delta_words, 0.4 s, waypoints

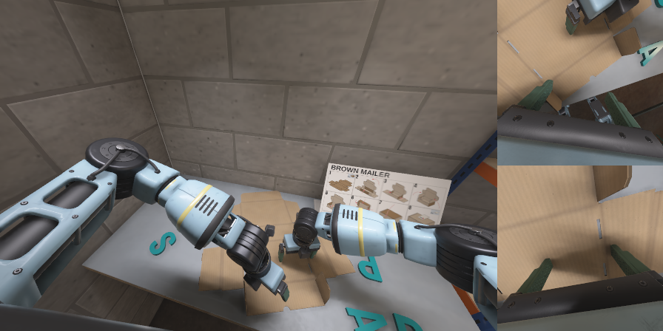R 180 645 312, 0 100 1, 99 0 11, 109. L 57 539 190, 28 96 2, 73 -20 -66, 98. Base. Camera 660, 0 58 81, 100 0 0

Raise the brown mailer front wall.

R down 13 near 1 tipaway 0 close 1 L left 24 near 4 tipaway 3 cw 16 tipleft 6 B499500500
